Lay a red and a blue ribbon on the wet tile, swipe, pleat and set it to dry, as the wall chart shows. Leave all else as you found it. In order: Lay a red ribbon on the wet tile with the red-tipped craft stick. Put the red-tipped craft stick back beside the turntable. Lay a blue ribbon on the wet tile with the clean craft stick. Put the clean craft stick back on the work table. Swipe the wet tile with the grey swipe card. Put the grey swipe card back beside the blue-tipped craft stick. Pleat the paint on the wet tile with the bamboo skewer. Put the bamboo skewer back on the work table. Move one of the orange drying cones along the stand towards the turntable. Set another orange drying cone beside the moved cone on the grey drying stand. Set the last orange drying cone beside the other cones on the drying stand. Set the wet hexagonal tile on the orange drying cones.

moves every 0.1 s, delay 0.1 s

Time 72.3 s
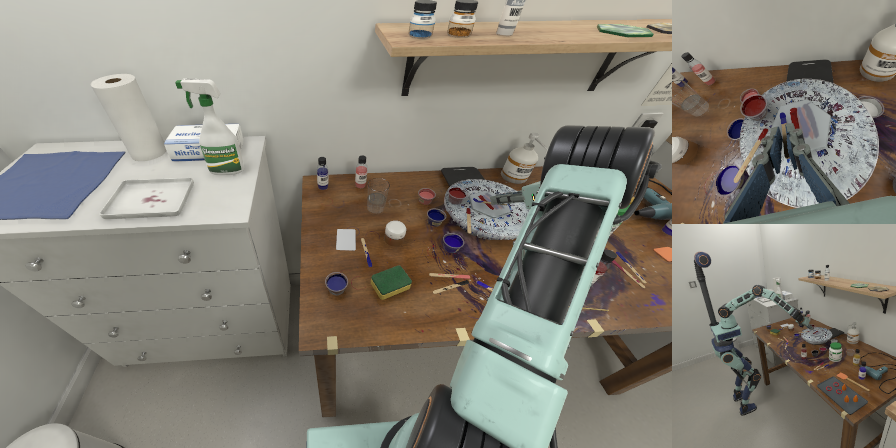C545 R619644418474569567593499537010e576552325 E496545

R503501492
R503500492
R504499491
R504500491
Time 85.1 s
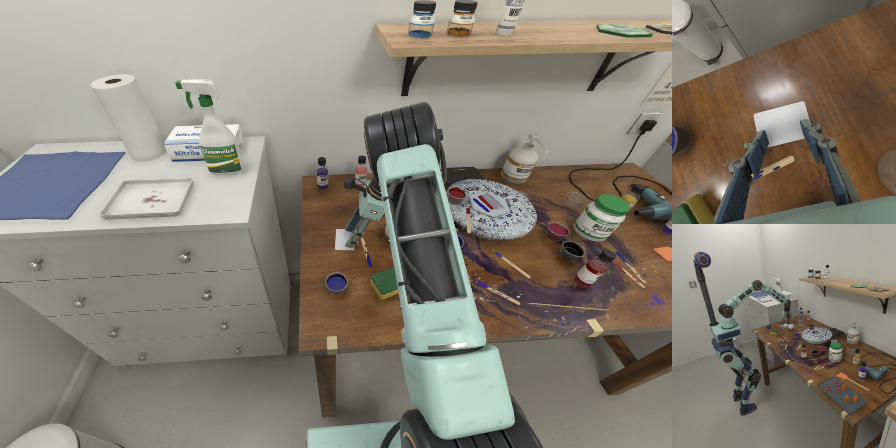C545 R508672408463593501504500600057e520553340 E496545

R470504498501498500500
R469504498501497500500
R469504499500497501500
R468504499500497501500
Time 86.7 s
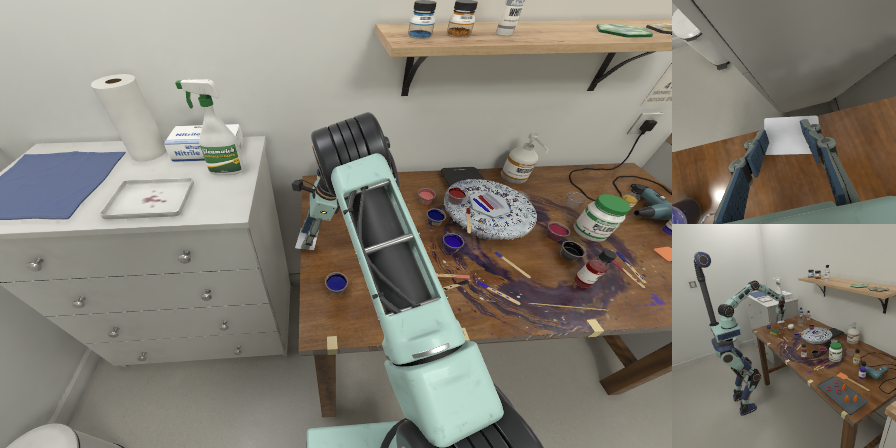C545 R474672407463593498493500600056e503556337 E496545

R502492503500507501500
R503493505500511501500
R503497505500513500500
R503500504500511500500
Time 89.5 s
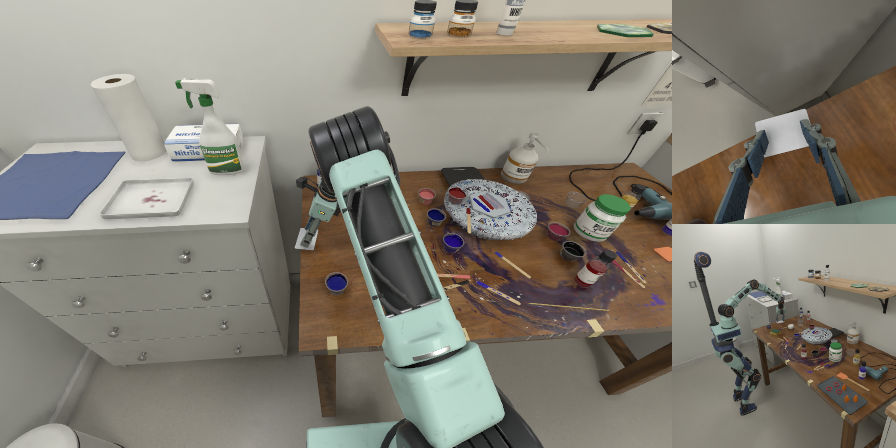C545 R475672409463593505514500599057e503553336 E496545

hold
hold
R499504500501499500500
R499504500501496500500
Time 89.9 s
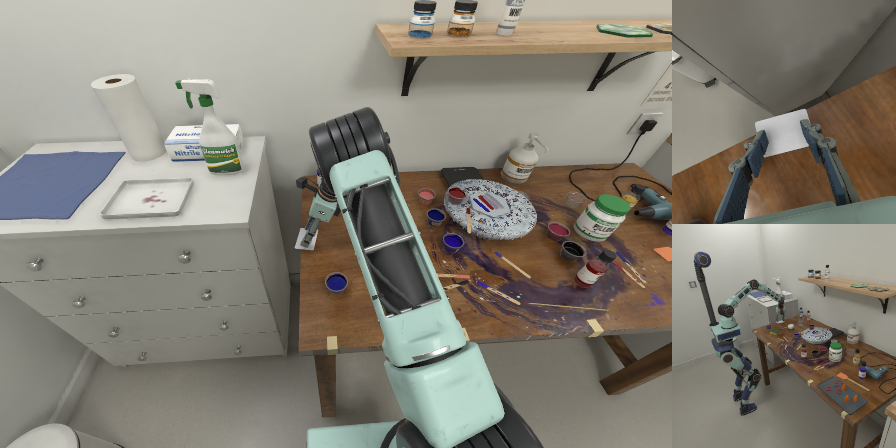C545 R475672409462593505514500599057e503554336 E496545

R497504500500493500500
R497504500500490500500
R496504500500489499500
R497504500501490499500
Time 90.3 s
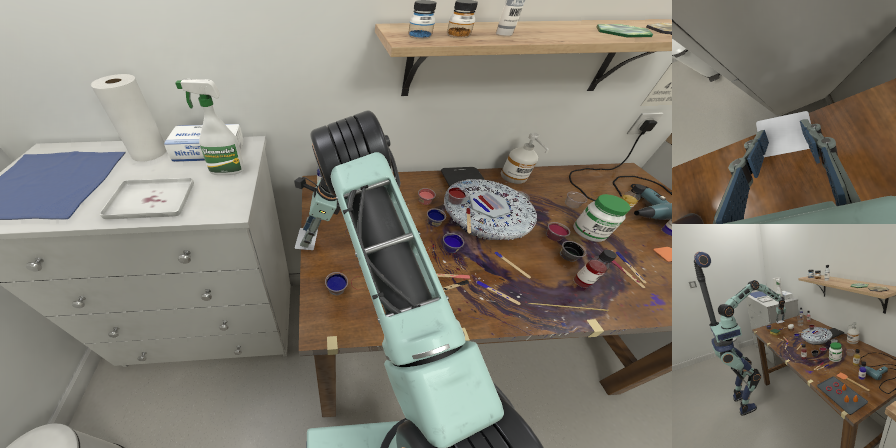C545 R474672409462592501504500600057e503556337 E496545

R497504500501492500500
R498504500500494500500
hold
hold
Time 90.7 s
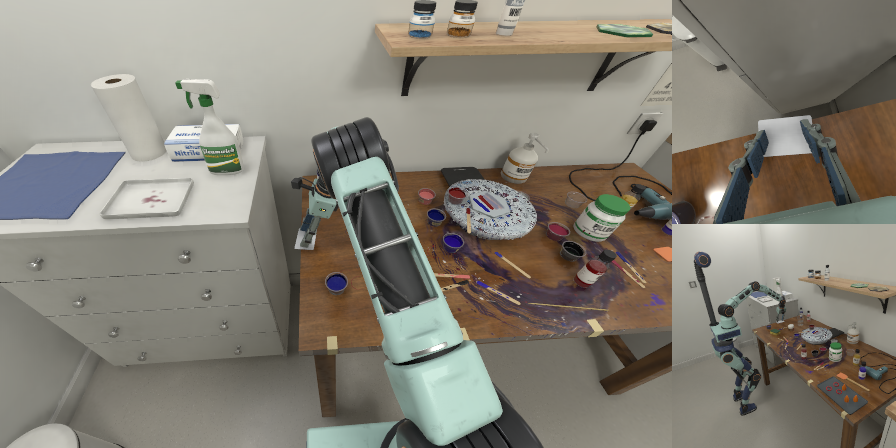C545 R473672409463593497492500600057e503559338 E496545

hold
R500502500
R500500500
R501496500501503501500
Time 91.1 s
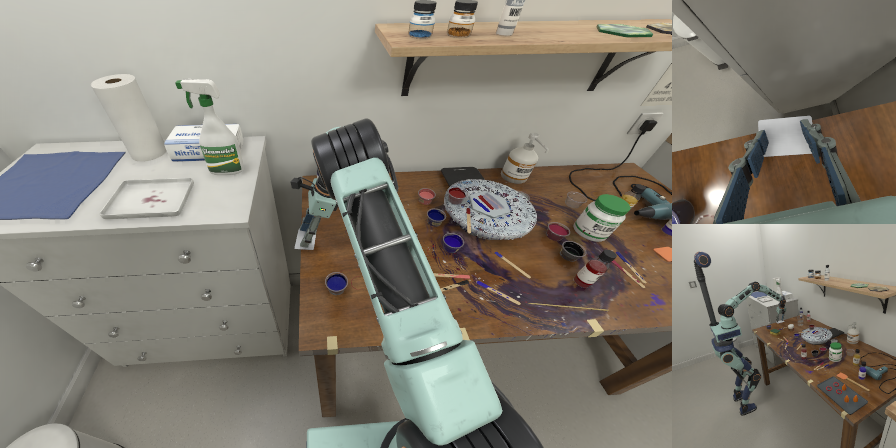C545 R473672409463593497491500600057e503559338 E496545

R501493500501505501500
R502493499500508500500
R503496500500509500500
R502499500500507500500
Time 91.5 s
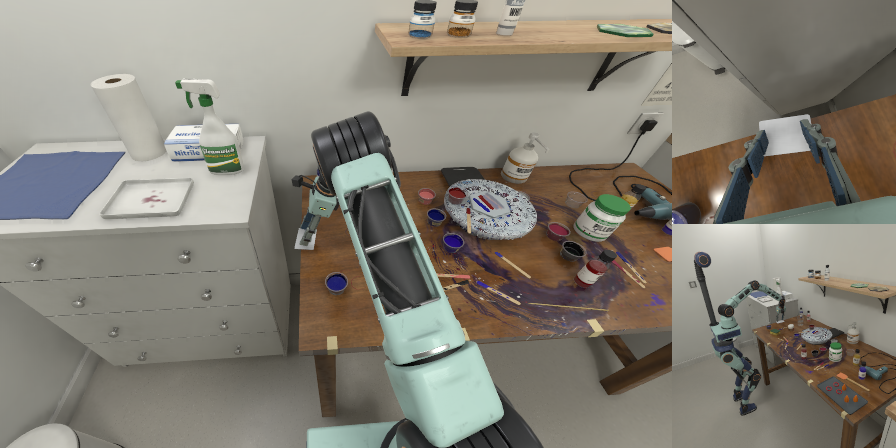C545 R474670409462593500498500600056e503555337 E496545

R501501500500505500500
R500501500
hold
hold
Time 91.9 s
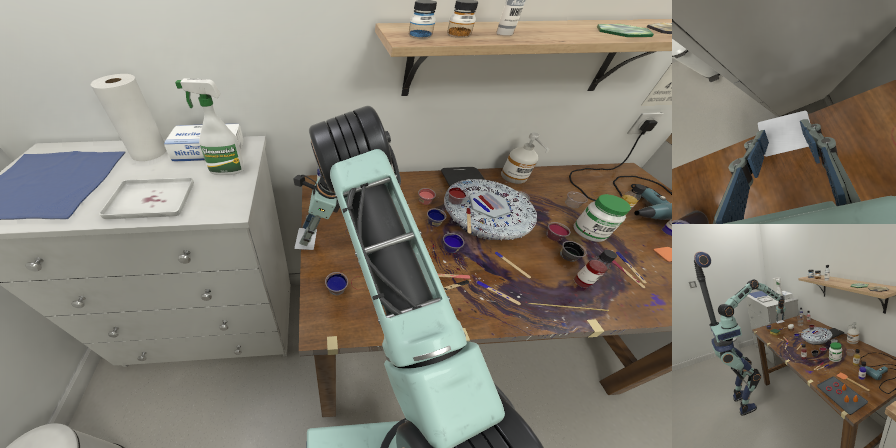C545 R474670409462593503506500600057e503553336 E496545

R500501500
R500502500
R500503500
R500503500
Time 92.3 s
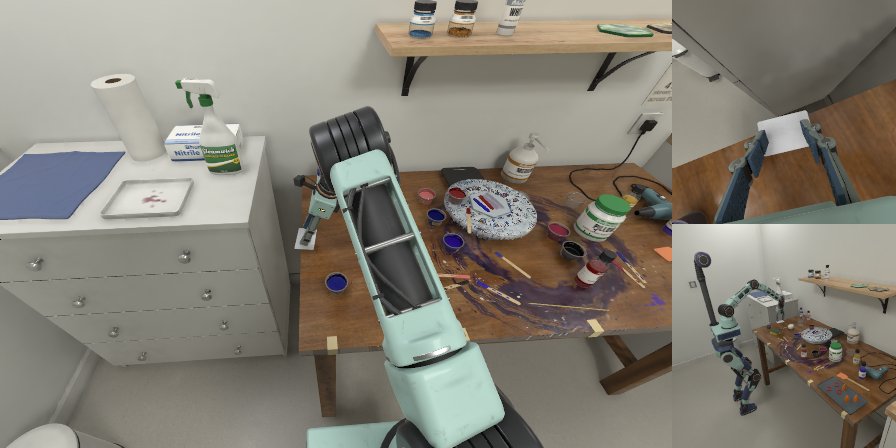C545 R474670409462593503506500600056e503554336 E496545

R500502500
R500502500
R500503500
R500503500
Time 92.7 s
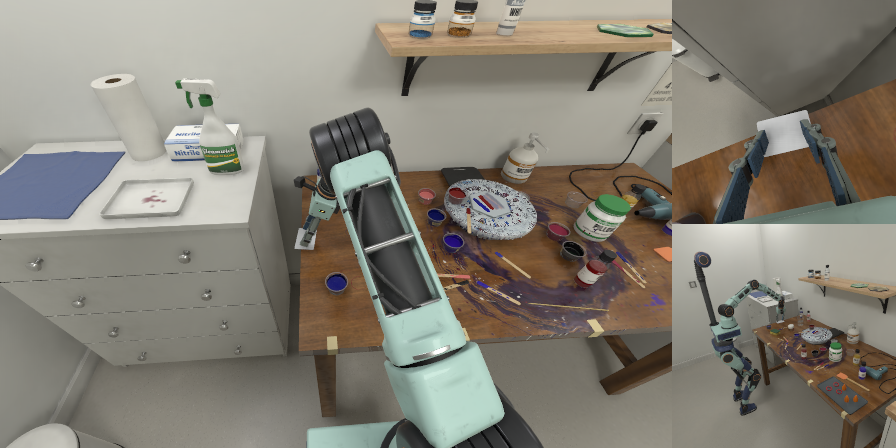C545 R474671409462593503506499600057e503554336 E496545

R500503500
R500503500
R500500500
hold
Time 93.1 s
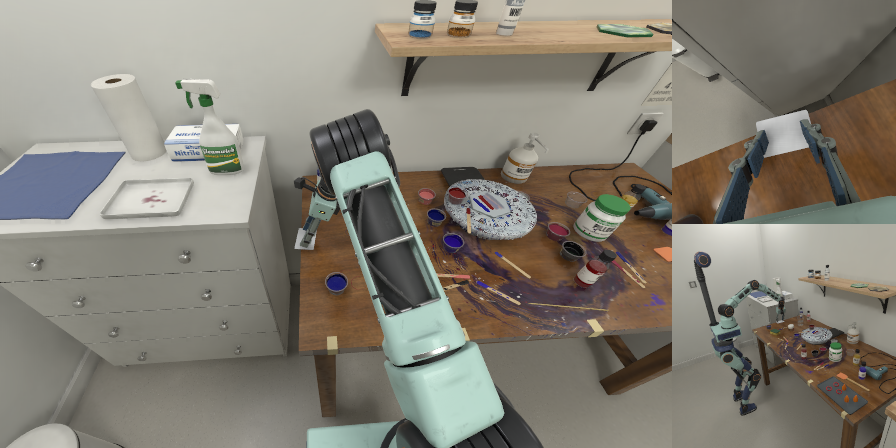C545 R474672409462593503506499600057e503555337 E496545

hold
hold
hold
hold
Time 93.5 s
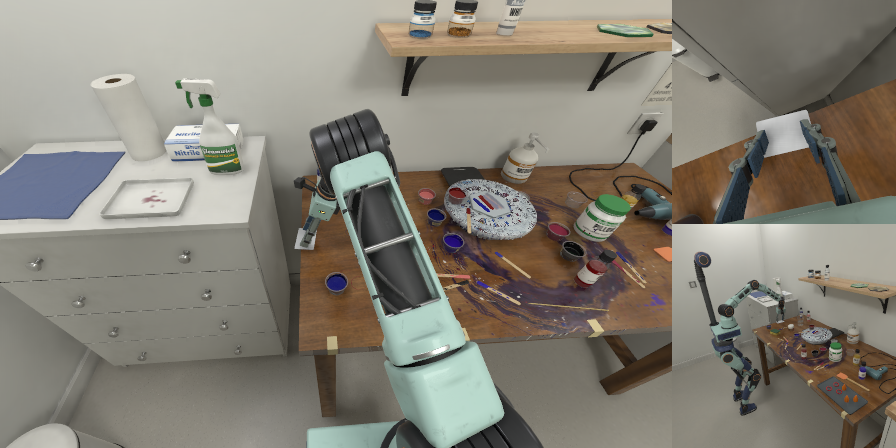C545 R474672409462593503506500600057e503555336 E496545

R500502500
R500504500
hold
hold
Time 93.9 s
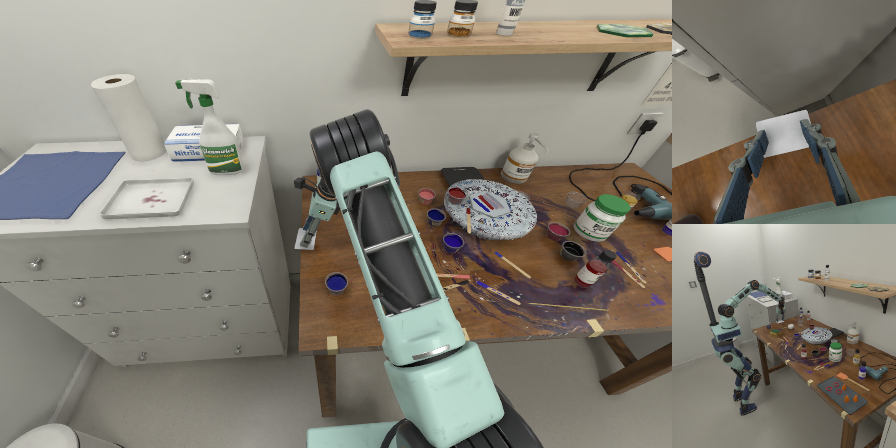C545 R474672409462593503506499600057e503555337 E496545

R500504500500498500500
R499504500500496500500
R498504500500493499500
R497504500500491499500
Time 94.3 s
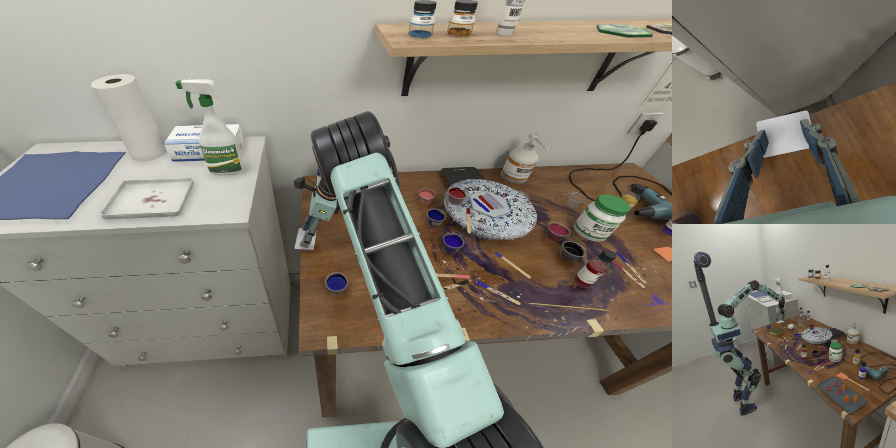C545 R474672409462592501504500600057e503556337 E496545

R498504500500493500500
R499504500500495500500
hold
hold
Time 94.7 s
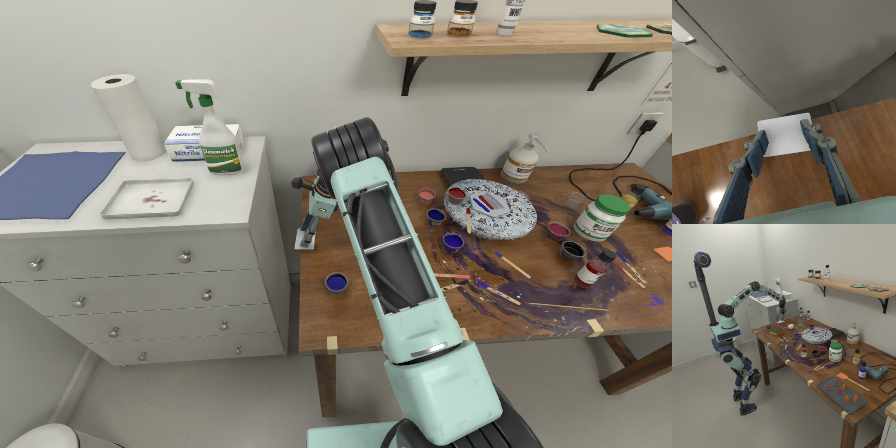C545 R473672409463593497493500600057e503558338 E496545

hold
R500501499
R499498499501500500540
R497493500501501499540
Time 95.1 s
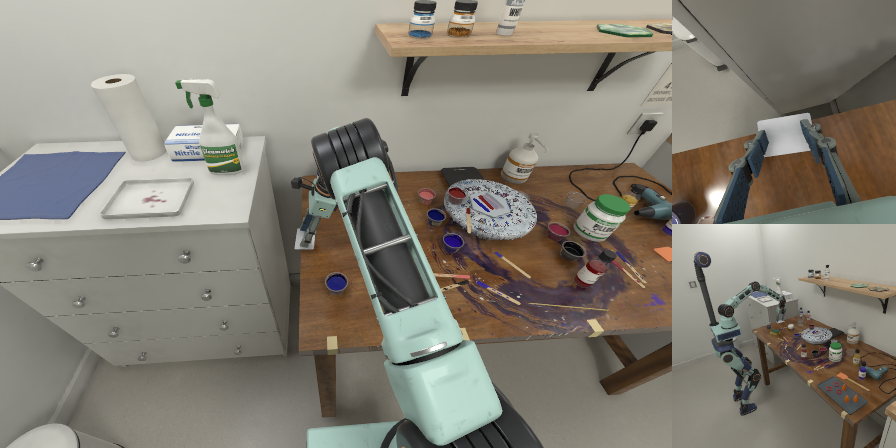C545 R473672409463593497493500600056e503558338 E496545

R495489500501502499540
R494491500500504498540
R493494500500505498533
R495498501500503498500
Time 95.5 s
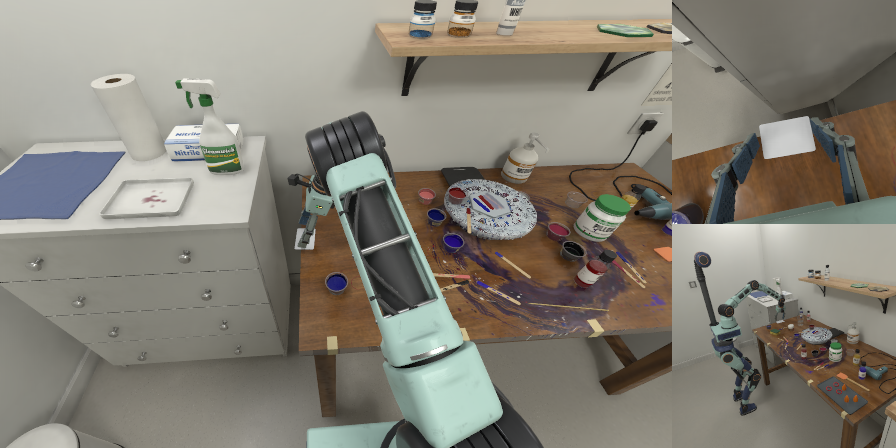C545 R471669409464593499496500600093e501555336 E496545

hold
hold
hold
R498502499
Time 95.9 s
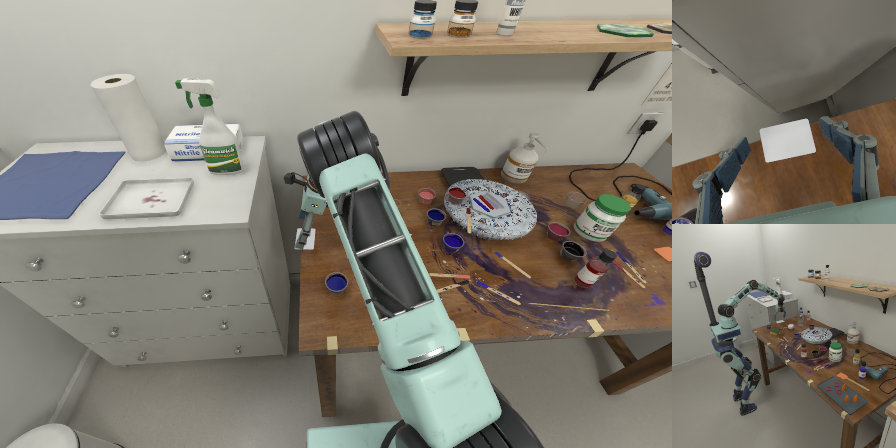C545 R470668409466594500499500600112e499555335 E496545

R496504500500501500500
R494506500
R492507500500502500500
R493506499
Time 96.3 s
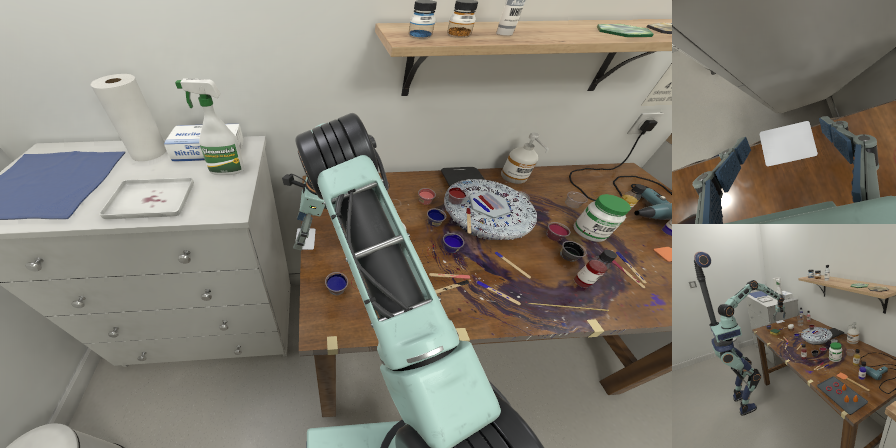C545 R469670409466594500500500600112e498556335 E496545

R495504500
hold
R499501500
hold
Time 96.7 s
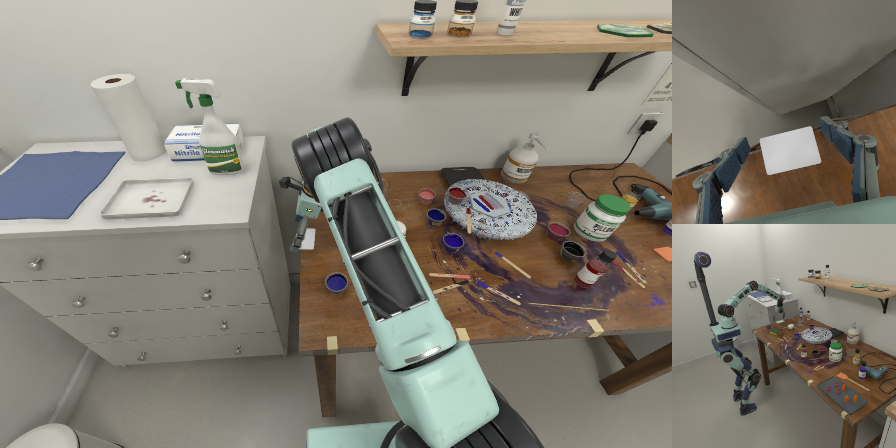C545 R467672409466594501501500600112e497557335 E496545

hold
hold
R500501500
R500502500
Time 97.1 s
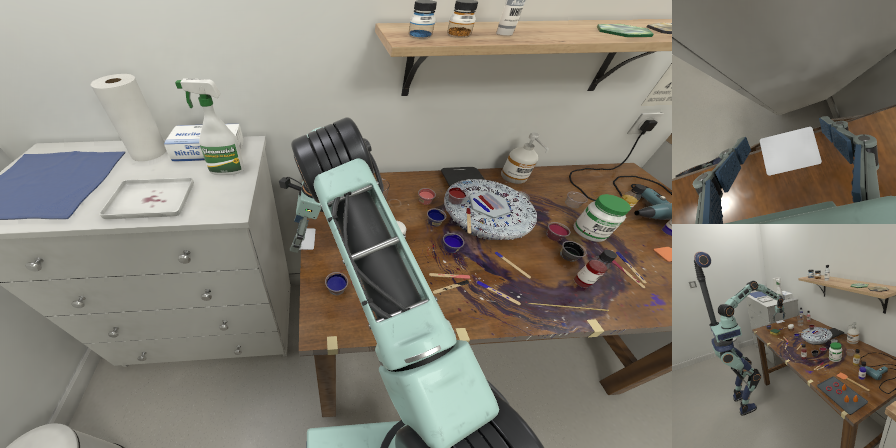C545 R466672409466594501501500600112e497557335 E496545

R500503500
R500503500
R500503500
R500502500
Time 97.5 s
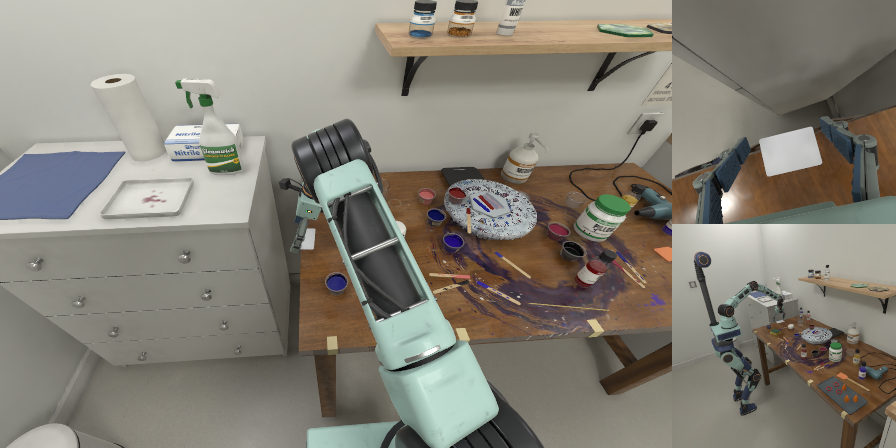C545 R466673409466594501501500600112e497558336 E496545

R500502500
R500502500
R500503500
hold
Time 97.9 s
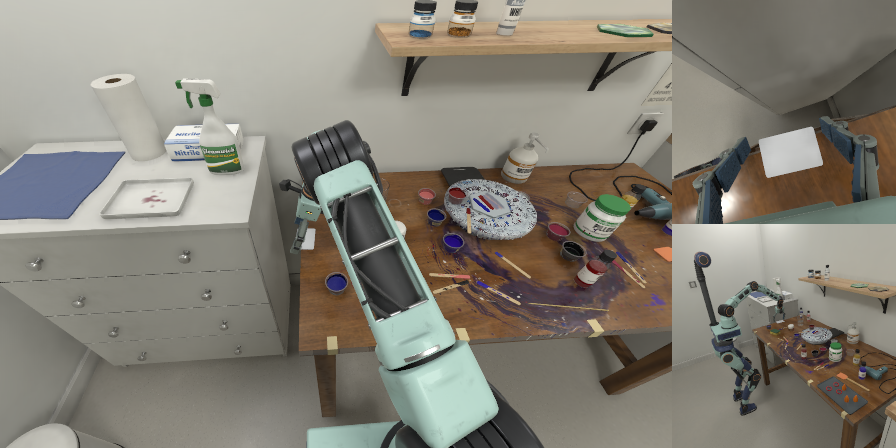C545 R466674408466594501501500600112e497559336 E496545

hold
R500500500500500500476
hold
hold
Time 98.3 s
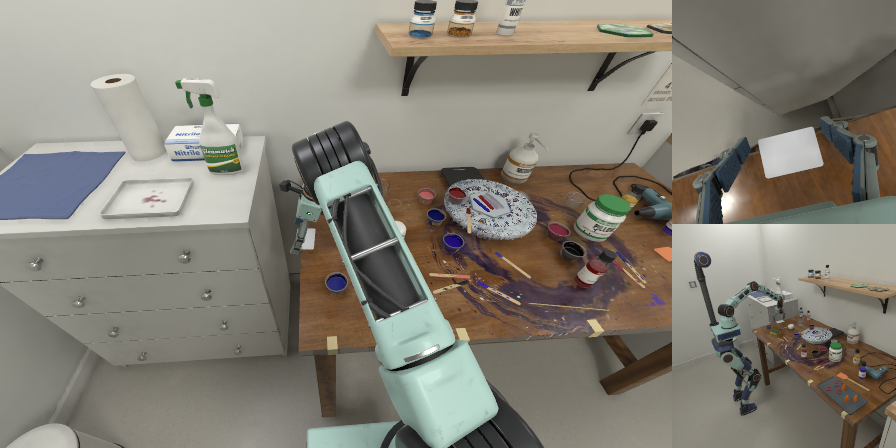C545 R466674409466594501501500600112e497559336 E496545

hold
hold
hold
hold
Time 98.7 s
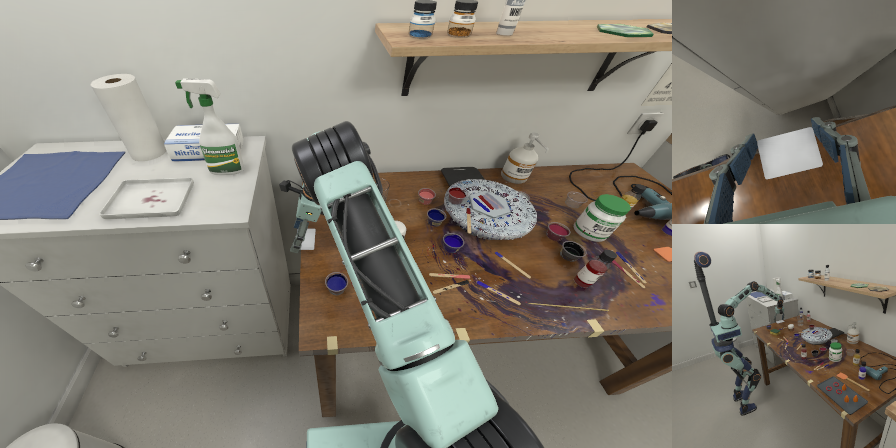C545 R466674408466594501501500600090e497559336 E496545

hold
R500498500
R500495500
R500489500
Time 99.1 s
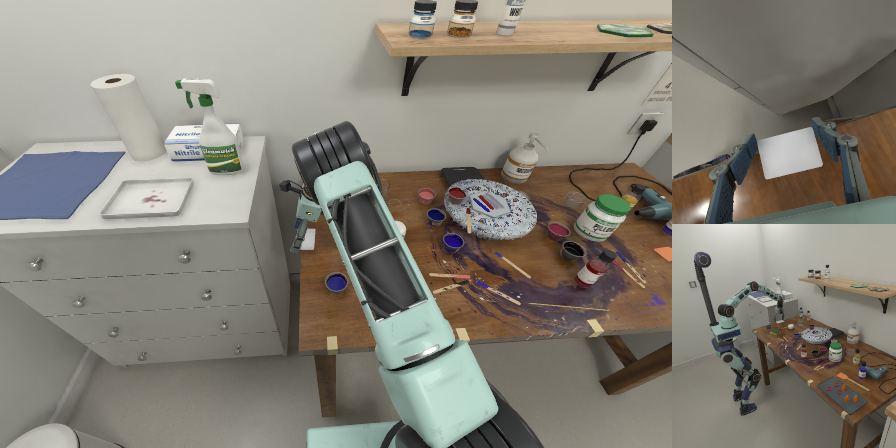C545 R466674408466594501501500600090e497559336 E496545

R500484500
R500475500
R500465500
R500455500
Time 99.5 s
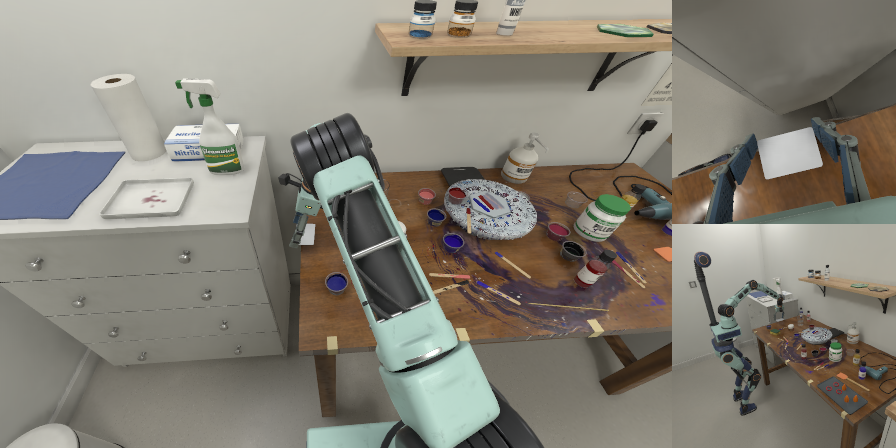C545 R466667409466594501501500600090e497554334 E496545

R500450500
R500450500
R500456500499500500500
R500468500
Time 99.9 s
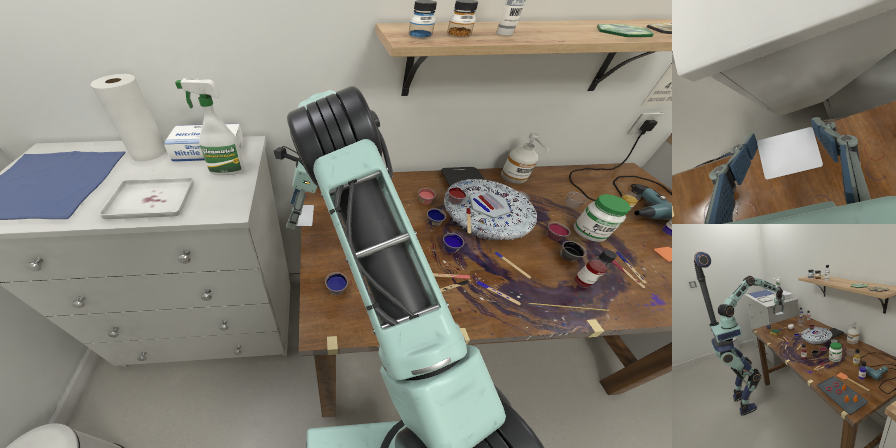C545 R467646409466594501501499600090e498544328 E496545

R500479500
R500490500
hold
hold
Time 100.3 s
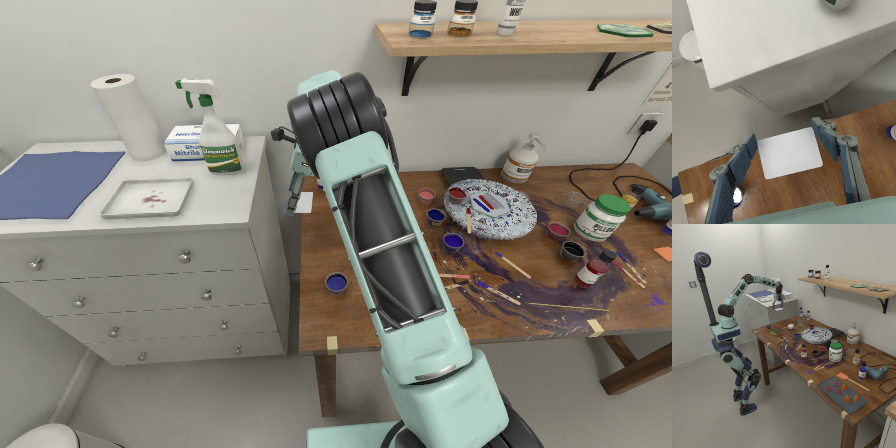C545 R467635409466594500501500600090e499541326 E496545

hold
hold
B500498500
B500495500
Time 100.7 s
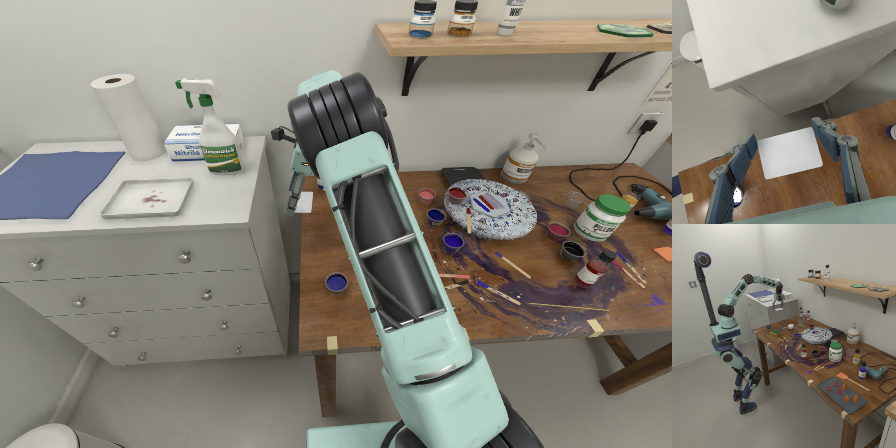C545 R467636409466594500501500600090e499541326 E496545

B500492500
B500489500
B500486500
B500483500
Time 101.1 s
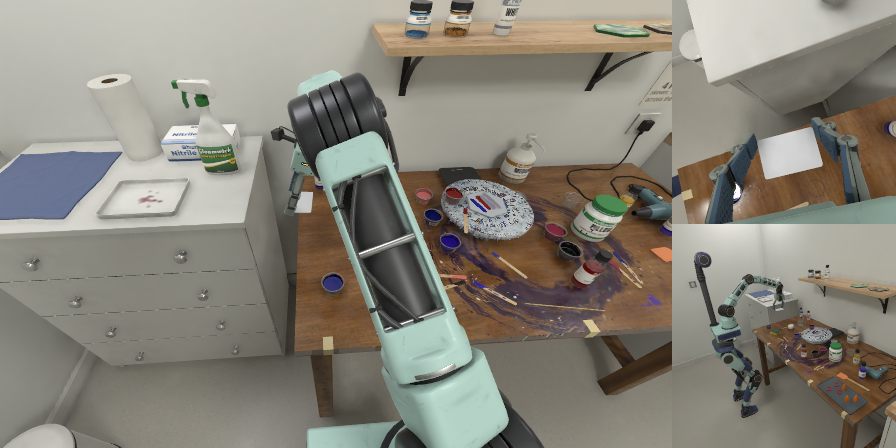C545 R467636409466594500501500600090e499541326 E496545

B500480499
B500477499
B500474500
B500471500
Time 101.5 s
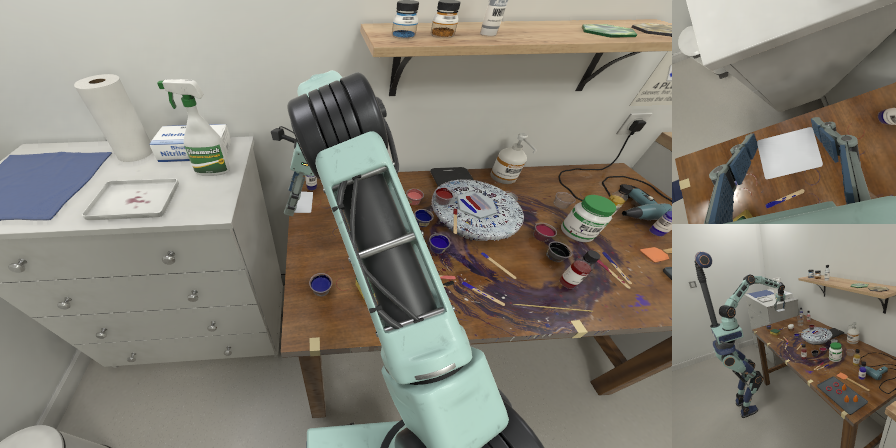C545 R467636409466594500501500600090e499541326 E496545

B500470500
B500468500
B500466499
B500464499
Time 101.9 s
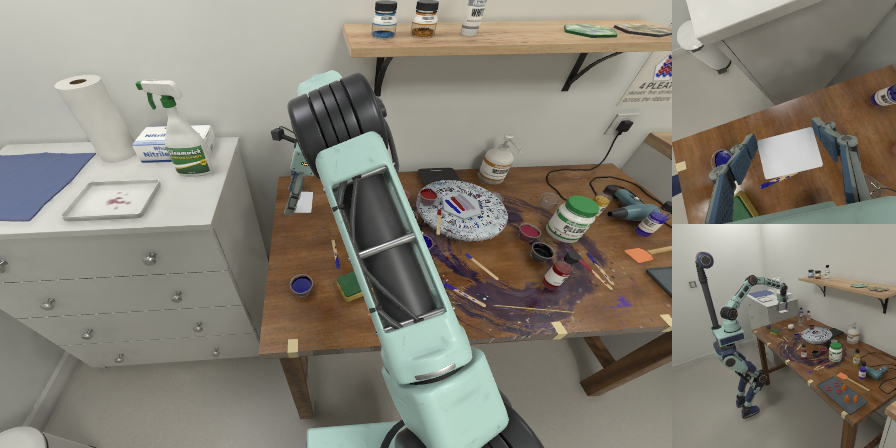C545 R467636409466594500501500600090e499541326 E496545

B500463500
B500463500
B500463499
B500461499
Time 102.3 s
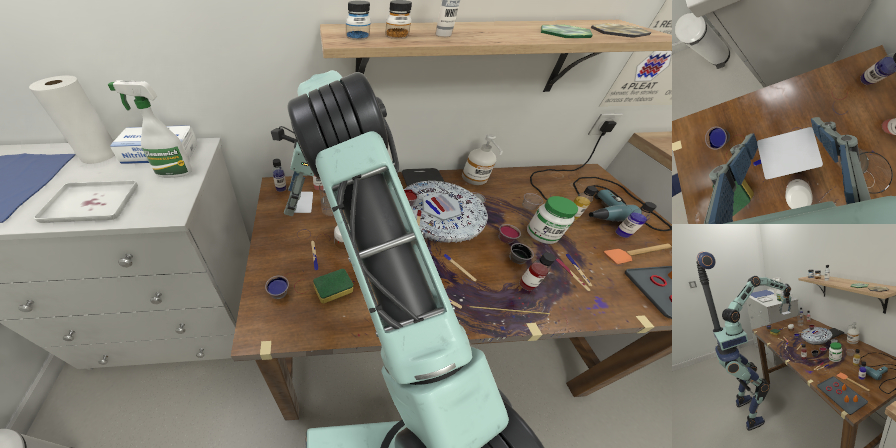C545 R467636409466594500501500600090e499541326 E496545

B500461500
B500462500
B500462499
B500463499
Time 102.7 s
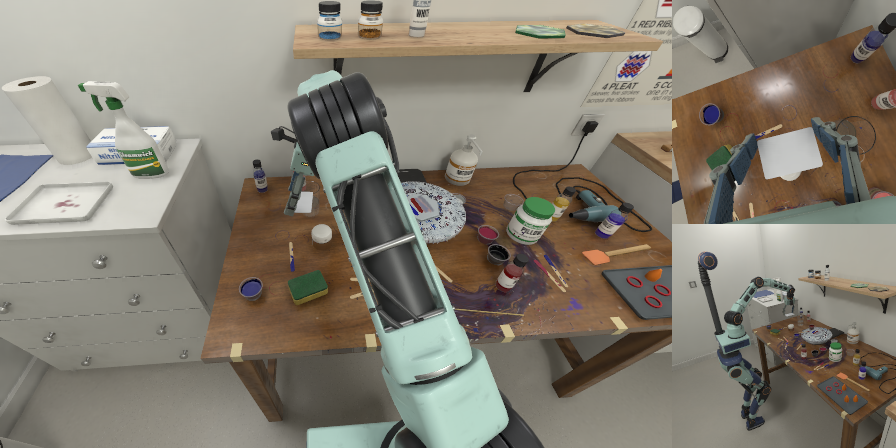C545 R467636409466594500501500600090e499541326 E496545

B500464500
B500465500
B500466500
B500468499
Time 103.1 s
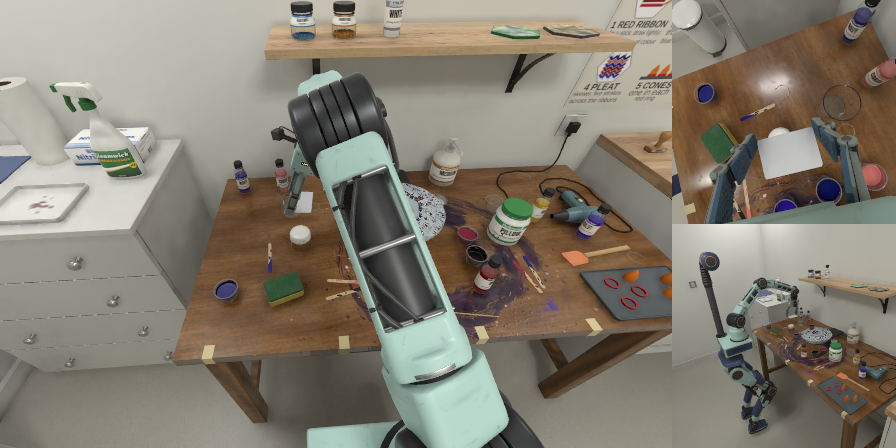C545 R467636409466594500501500600090e499541326 E496545

B500471499
B500473500
B500476500
B500478500
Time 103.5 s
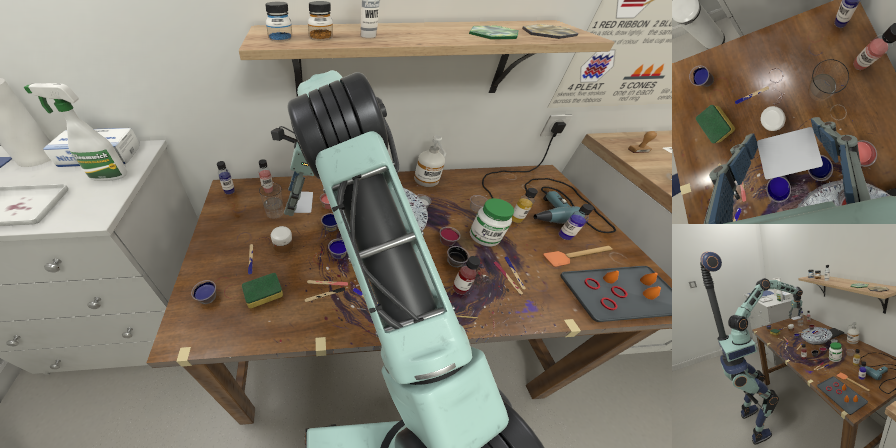C545 R467636409466594500501500600090e499541326 E496545

B500481500
B500483500
B500487499
B500490500
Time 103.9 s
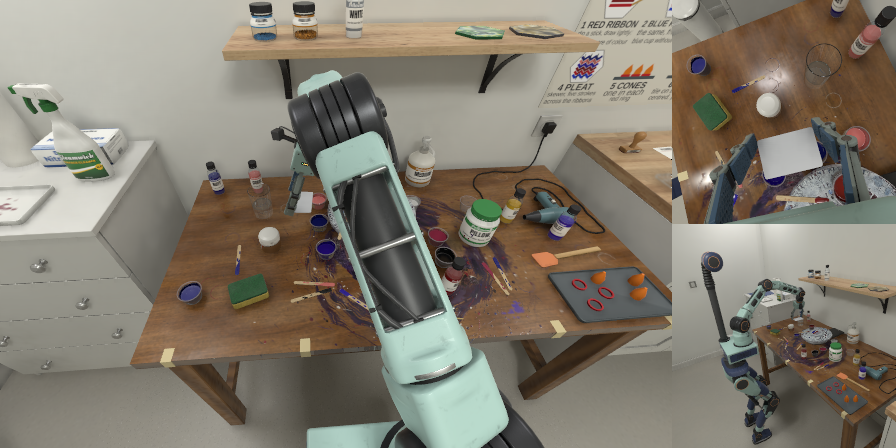C545 R467636409466594500501500600090e499541326 E496545

B500493500
hold
hold
hold
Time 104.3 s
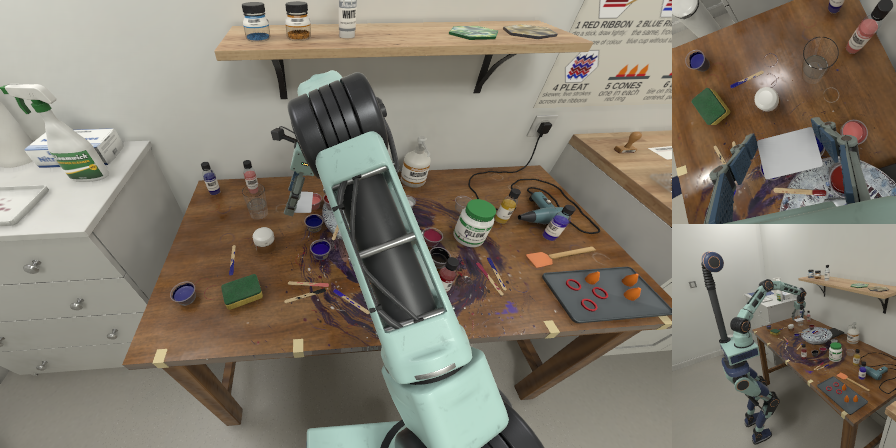C545 R466636409466594500501500600090e499541326 E496545

hold
hold
R502500501500503501500
R504500501500506501500
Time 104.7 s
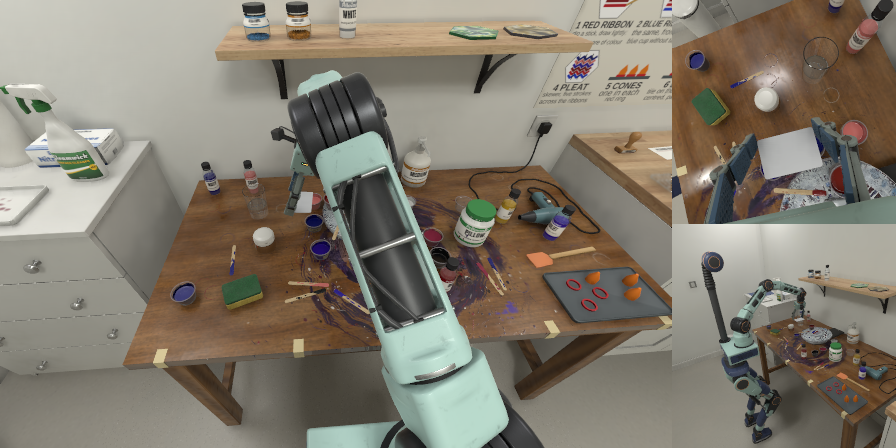C545 R467636409466594500501500600090e499541326 E496545

R508499502501511502500
R510498504501516503500
R513497505501521505500
R516498506502525505500
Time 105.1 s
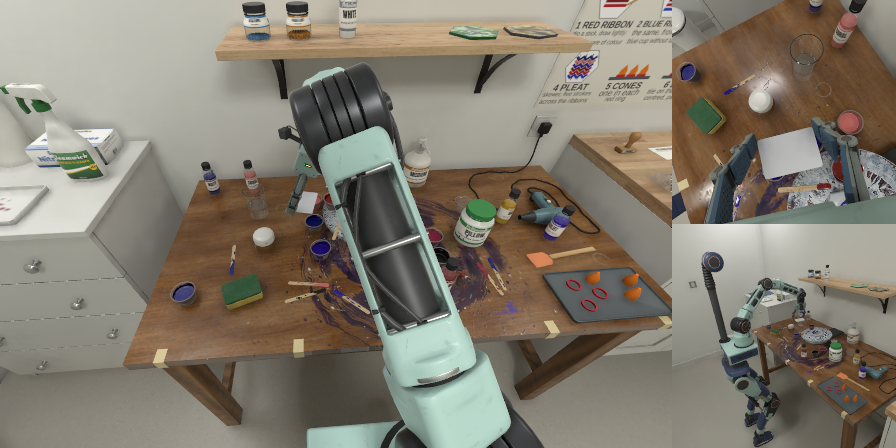C545 R470635410463593507518500598090e500537324 E496545

R518498506503527505500
R518497506503528505500
R518498506503528505500
R518498506504528504500
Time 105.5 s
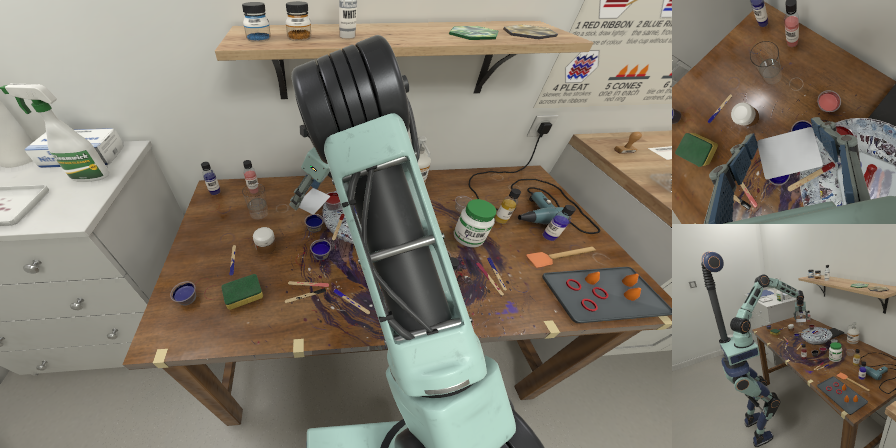C545 R477634413463589525555499583090e502530318 E496545

R518498507504528503500
R518497507505528503500
R518497507505528503500
R518497506505528503500
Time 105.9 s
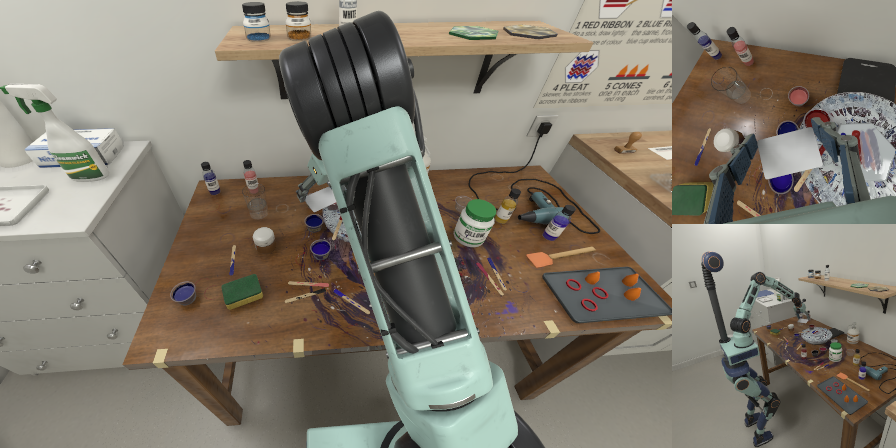C545 R485634416473585545585499553090e500525311 E496545

R518498506506528502500
R518498506506528501500
R518498505505527500500
R518499506505527499500
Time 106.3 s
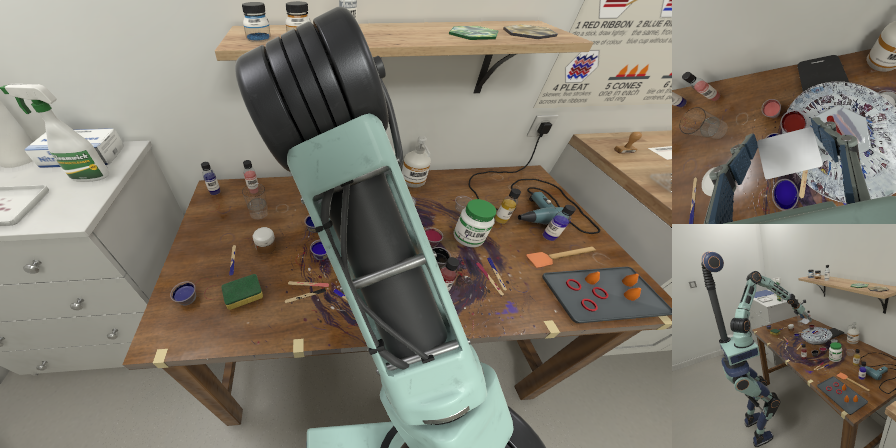C545 R493633418492580560599501512090e492525306 E496545

R517498506506528499500
R517497506506528498500
R517497506506528497500
R516497506506528497500
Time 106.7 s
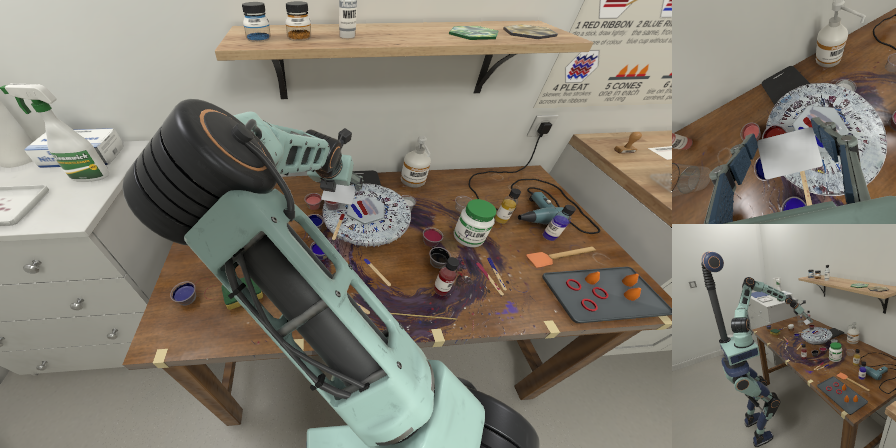C545 R502632421519575563595500470090e467542300 E496545

R516498505505528496500
R518499505505529495500
R519500505505529495500
R518503504504527496500
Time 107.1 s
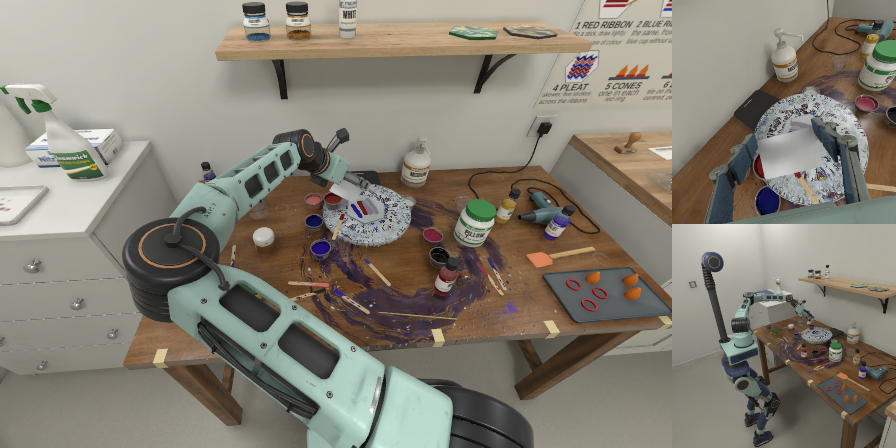C545 R510630423549569554574500433090e452574301 E496545

R517509503503523496500
R514516503503519497500
R509519502502513498500
R506521502501508499500
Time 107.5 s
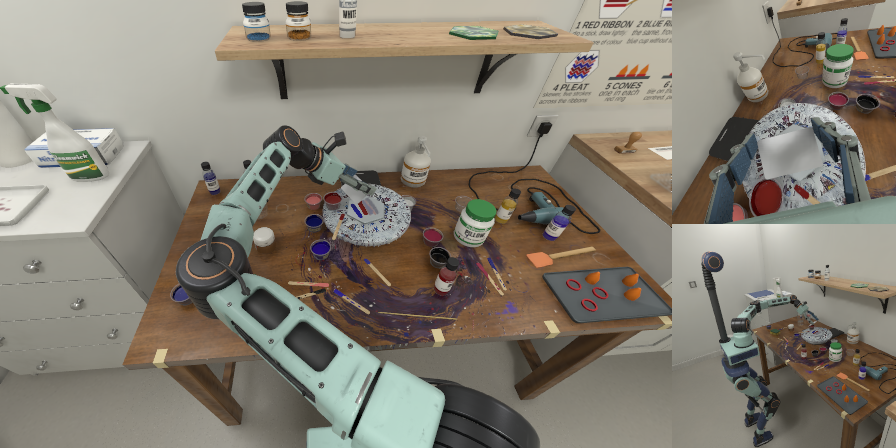C545 R517634425569563535545500411090e457592313 E496545

R503518501
R501514500500501500500
R499507500
hold
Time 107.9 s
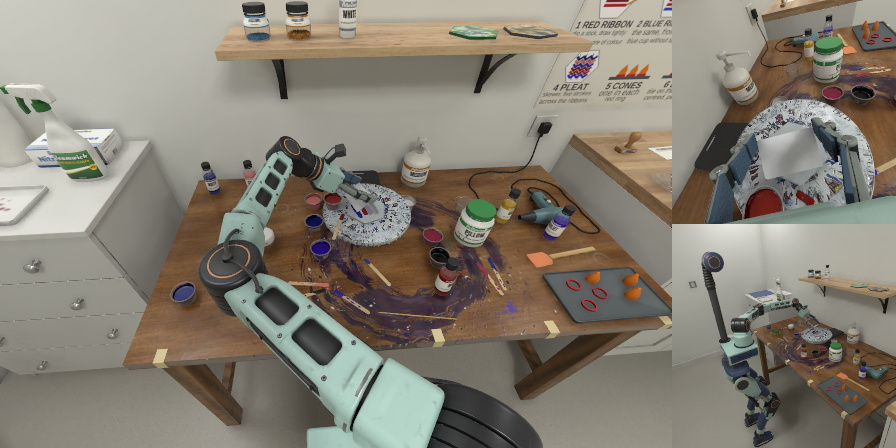C545 R518642425573561530538500408090e460598316 E496545

R500500500
hold
R500501500
R500505499
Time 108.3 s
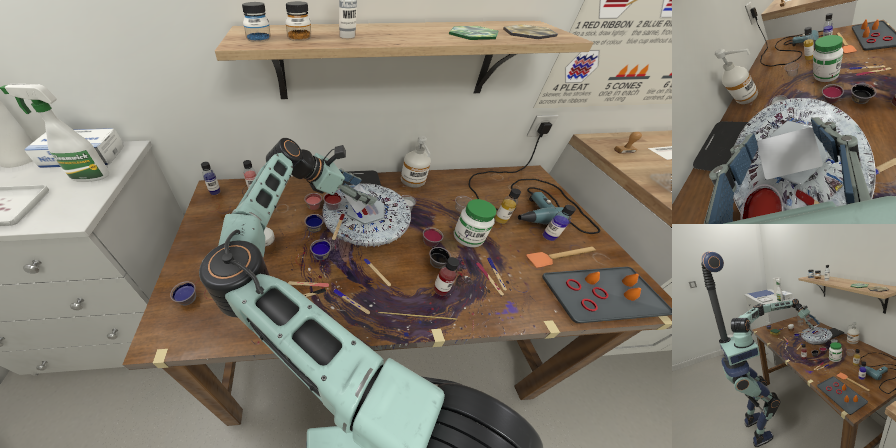C545 R518642425573562530538500408090e460598316 E496545

R501509499500501500500
R502512499
R503514499
R502512500
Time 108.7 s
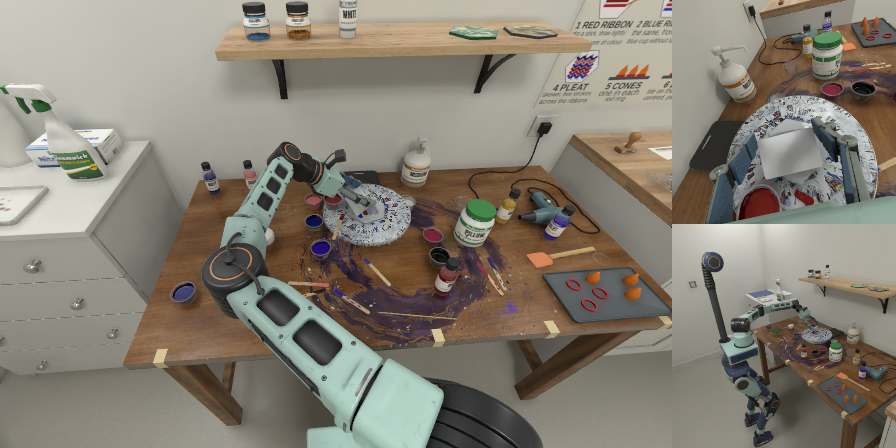C545 R519646425573562530538500407090e461600316 E496545

R501508501
R503506501
R504505501
R503505501
